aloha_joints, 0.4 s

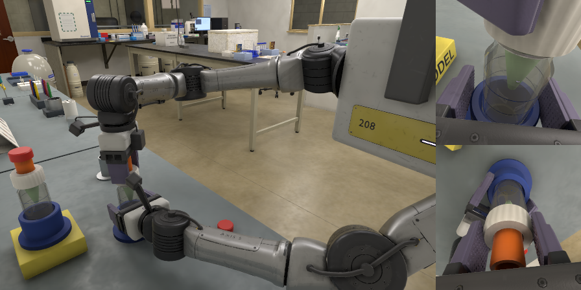R joints 72 55 -68 99 -99 99 76, 534 -335 161, 0 0 -100, -57 -82 0, 53. L joints 48 -19 -60 46 -70 26 -80, 535 -340 68, 17 -98 -13, -98 -18 0, 76. Torso joints 293. Base. Camera 660 234 467, -50 -77 -41, -84 55 -1
[0.830, -0.337, -1.047, 0.799, -1.226, 0.445, -1.394, 0.80, 1.264, 0.959, -1.188, 1.722, -1.725, 1.722, 1.328, 0.56, 0.293, 0.000, 0.000, 0.000]

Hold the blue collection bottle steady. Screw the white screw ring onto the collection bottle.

[0.830, -0.337, -1.048, 0.800, -1.227, 0.444, -1.393, 0.70, 1.250, 0.954, -1.171, 1.722, -1.734, 1.730, 2.179, 0.51, 0.292, 0.000, 0.000, 0.000]
